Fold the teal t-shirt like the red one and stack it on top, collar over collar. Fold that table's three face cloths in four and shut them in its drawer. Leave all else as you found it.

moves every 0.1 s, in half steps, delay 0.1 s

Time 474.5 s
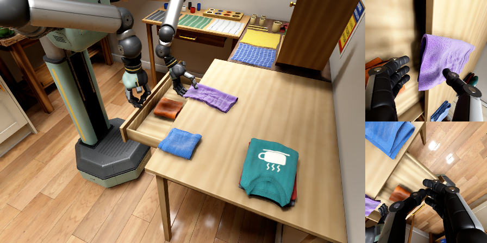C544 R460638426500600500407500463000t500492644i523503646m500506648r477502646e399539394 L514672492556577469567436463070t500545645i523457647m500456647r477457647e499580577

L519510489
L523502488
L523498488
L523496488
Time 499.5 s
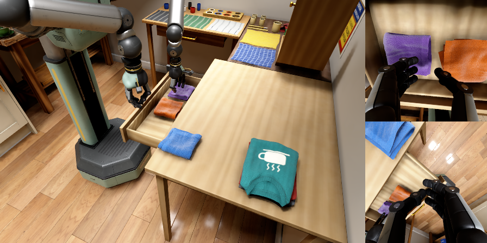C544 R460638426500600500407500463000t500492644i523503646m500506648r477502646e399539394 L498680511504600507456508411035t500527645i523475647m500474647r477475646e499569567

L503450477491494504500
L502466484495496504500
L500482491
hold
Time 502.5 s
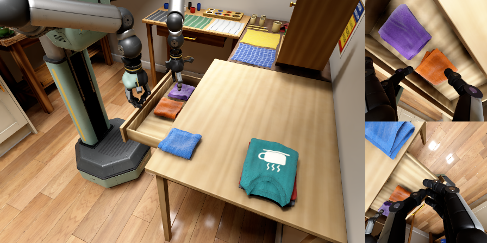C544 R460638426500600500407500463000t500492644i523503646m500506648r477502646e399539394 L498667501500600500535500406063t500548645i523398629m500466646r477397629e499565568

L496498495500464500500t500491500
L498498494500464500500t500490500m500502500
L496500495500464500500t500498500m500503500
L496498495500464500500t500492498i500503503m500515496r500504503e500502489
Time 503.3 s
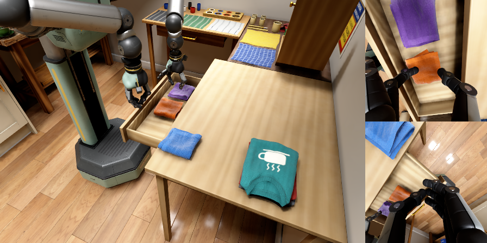C544 R460638426500600500407500463000t500492644i523503646m500506648r477502646e399539394 L497667498500600500580500439041t500533645i523398629m500475646r477399630e498565565

L498500494500464500500
L498502496500464500500
L498502496498464501500
L499502494500464500500e500504489
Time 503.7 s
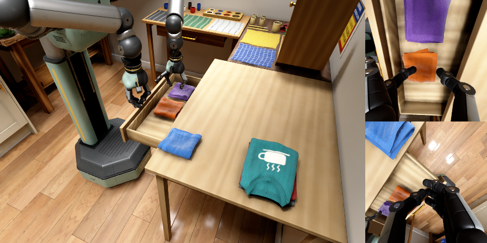C544 R460638426500600500407500463000t500492644i523503646m500506648r477502646e399539394 L497667496500600500593500463041t500531645i523399631m500472647r477397629e498567564

L500502496500464500500e497490482
L498504494500466500500
L498504494500466500500
L500502496500464500500
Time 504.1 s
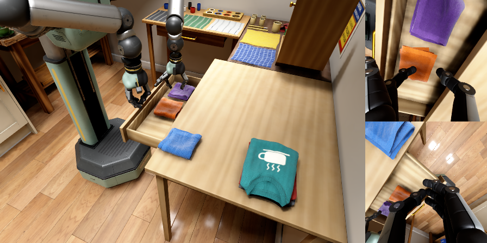C544 R460638426500600500407500463000t500492644i523503646m500506648r477502646e399539394 L497668495500600500599500490041t500531645i523399631m500472647r477397629e498566562

L500502496500464500500e499508492
L500502496500464500500
L500502496500464500500
L498504496500464500500e499506492
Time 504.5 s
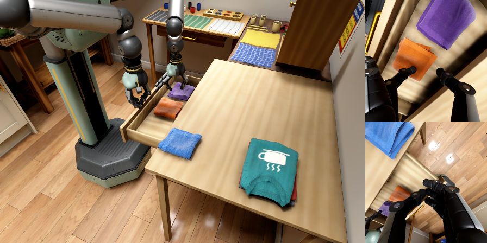C544 R460638426500600500407500463000t500492644i523503646m500506648r477502646e399540394 L497669493500600500598500517041t500531645i523399631m500472647r477397629e498568561

L499504498500464500500e498496490
L500504496498464501500e499492492
L499506494496464502500
L500512496497466503500
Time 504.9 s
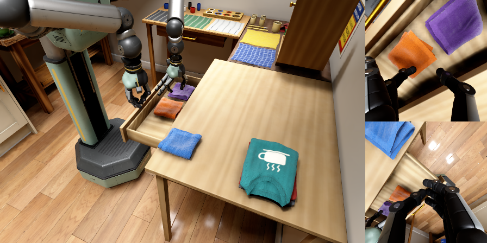C544 R460638426500600500407500463000t500492644i523503646m500506648r477502646e399539394 L498670492500600500590500544041t500531645i523399631m500472647r477397629e498568559

L502512495497464503500
L503512492497464503500
L501514493497464503500
L502516495497464503500
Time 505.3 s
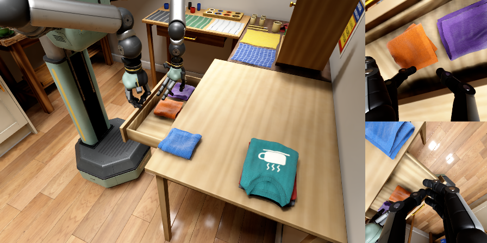C544 R460638426500600500407500463000t500492644i523503646m500506648r477502646e399539394 L498673490498600497575504566041t500531645i523399631m500472647r477397629e498572560

L502516495496464502500
L502516495496464502500
L501516497495466504500
L499522498497470503500
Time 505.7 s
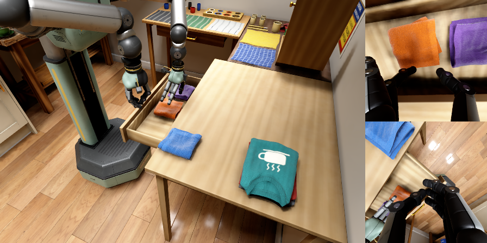C544 R460638426500600500407500463000t500492644i523503646m500506648r477502646e399539394 L499677489497600494554506584041t500531645i523399631m500472647r477397629e498577560

L499534498498482501500
L498538496498492501500
L500532500
L498520501
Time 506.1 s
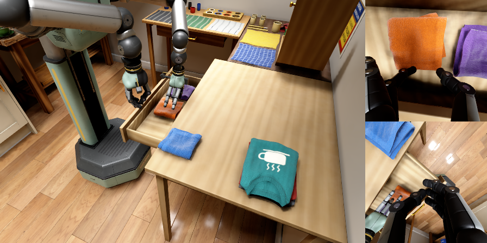C544 R460638426500600500407500463000t500492644i523503646m500506648r477502646e399539394 L499684488496600492540509591041t500531645i523399631m500472647r477397629e498583561

hold
hold
L499498503
hold
L499502503
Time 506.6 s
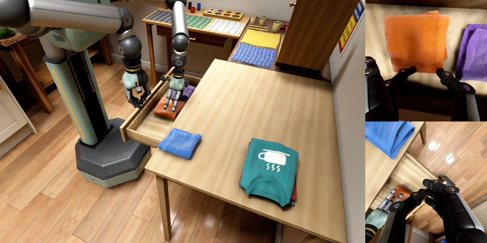C544 R460638426500600500407500463000t500492644i523503646m500506648r477502646e399539394 L499686488496600492540509591041t500531645i523399631m500472647r477397629e497585560

L499506503
L499510503498500501500
L500514504
L502518506496500500500
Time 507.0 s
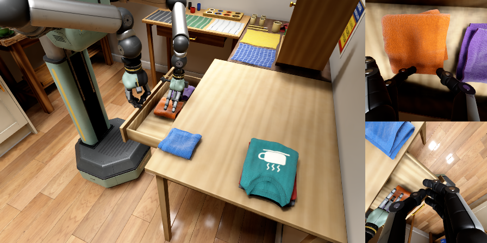C544 R460638426500600500407500463000t500492644i523503646m500506648r477502646e399539394 L499688488496600491540510591041t500531645i523399631m500472647r477397629e497585561

L502518506
L501516506498500501500
L499512503498500501500
L499506503
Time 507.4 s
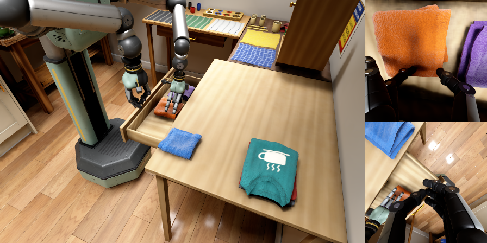C544 R460638426500600500407500463000t500492644i523503646m500506648r477502646e399539394 L500692489495599489540512591041t500531645i523399631m500472647r477397629e497588562

L499502503498500501500
hold
hold
hold
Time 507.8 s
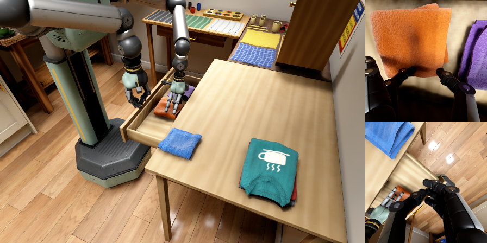C544 R460638426500600500407500463000t500492644i523503646m500506648r477502646e399539394 L500693489495599489540513591041t500531645i523399631m500472647r477397629e497589563

hold
L498502501
L498504501
L498506501
L498504501
L498504501
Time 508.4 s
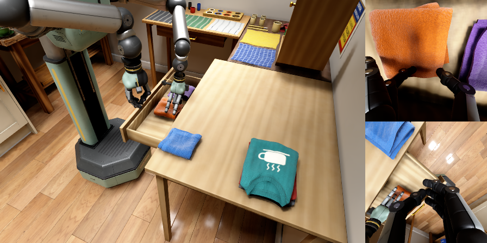C544 R460638426500600500407500463000t500492644i523503646m500506648r477502646e399539394 L500694489495599489540513591041t500531645i523399631m500472647r477397629e497589563

L498504501m500499500
L498504501
hold
hold
